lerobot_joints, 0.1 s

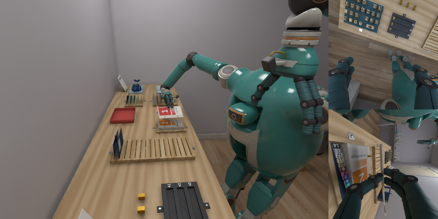R joints 74 103 -121 80 15 90 33, 300 -451 123, 19 95 -26, 1 26 97, 0, tips 0 -8 144, 12 6 146, -12 6 146. L joints 12 140 27 104 -36 94 -57, 328 292 407, 0 0 -100, 0 -100 0, 126, tips 0 75 145, 12 -74 147, -12 -74 147. Torso joints 465. Base. Camera 707 560 580, -31 -86 -40, -94 34 0
{"right_j1.pos": 74.2, "right_j2.pos": 103.2, "right_j3.pos": -120.8, "right_j4.pos": 80.4, "right_j5.pos": 15.3, "right_j6.pos": 89.8, "right_j7.pos": 32.6, "right_grip.pos": 0, "right_thumb_x.pos": 0.0, "right_thumb_y.pos": -7.9, "right_thumb_z.pos": 144.4, "right_index_x.pos": 11.5, "right_index_y.pos": 6.1, "right_index_z.pos": 145.7, "right_middle_x.pos": -11.5, "right_middle_y.pos": 5.6, "right_middle_z.pos": 146.4, "left_j1.pos": 11.6, "left_j2.pos": 140.3, "left_j3.pos": 27.2, "left_j4.pos": 103.8, "left_j5.pos": -36.1, "left_j6.pos": 94.4, "left_j7.pos": -57.0, "left_grip.pos": 100, "left_thumb_x.pos": 0.0, "left_thumb_y.pos": 75.1, "left_thumb_z.pos": 145.4, "left_index_x.pos": 11.5, "left_index_y.pos": -74.1, "left_index_z.pos": 146.5, "left_middle_x.pos": -11.5, "left_middle_y.pos": -74.1, "left_middle_z.pos": 146.5, "t1.pos": 464.7, "forward.pos": 0.0, "left.pos": 0.0, "turn_left.pos": 0.0}

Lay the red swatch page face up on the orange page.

{"right_j1.pos": 68.1, "right_j2.pos": 98.8, "right_j3.pos": -122.6, "right_j4.pos": 77.2, "right_j5.pos": 22.5, "right_j6.pos": 91.8, "right_j7.pos": 28.9, "right_grip.pos": 0, "right_thumb_x.pos": 0.0, "right_thumb_y.pos": 5.9, "right_thumb_z.pos": 137.4, "right_index_x.pos": 11.5, "right_index_y.pos": -3.0, "right_index_z.pos": 141.7, "right_middle_x.pos": -11.5, "right_middle_y.pos": -6.1, "right_middle_z.pos": 141.2, "left_j1.pos": 11.6, "left_j2.pos": 140.3, "left_j3.pos": 27.1, "left_j4.pos": 103.7, "left_j5.pos": -36.1, "left_j6.pos": 94.4, "left_j7.pos": -57.0, "left_grip.pos": 100, "left_thumb_x.pos": 0.0, "left_thumb_y.pos": 75.1, "left_thumb_z.pos": 145.4, "left_index_x.pos": 11.5, "left_index_y.pos": -74.1, "left_index_z.pos": 146.5, "left_middle_x.pos": -11.5, "left_middle_y.pos": -74.1, "left_middle_z.pos": 146.5, "t1.pos": 464.7, "forward.pos": 0.0, "left.pos": -0.2, "turn_left.pos": 0.0}
